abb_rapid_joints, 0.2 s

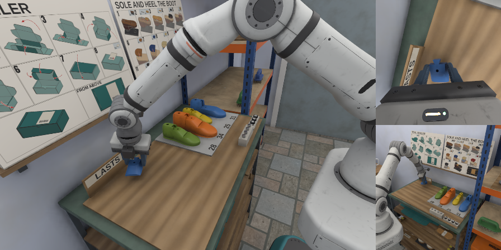R joints -34 48 82 -19 42 98, 641 333 69, 26 -9 -96, -75 -64 -14, 47. Torso joints 482. Base. Camera 145 565 501, 61 -61 -51, -73 -68 -7
MoveAbsJ [-34.1,48.1,81.7,-19.5,42.1,98.1], vmax, fine, tool0;
g_MoveTo 46.5;
Set_torso [482.1];
Set_base [0.0,0.0,0.0];

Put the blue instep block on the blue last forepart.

MoveAbsJ [-28.7,43.8,88.0,-17.5,38.3,83.5], vmax, fine, tool0;
g_MoveTo 36.7;
Set_base [0.1,0.0,0.0];
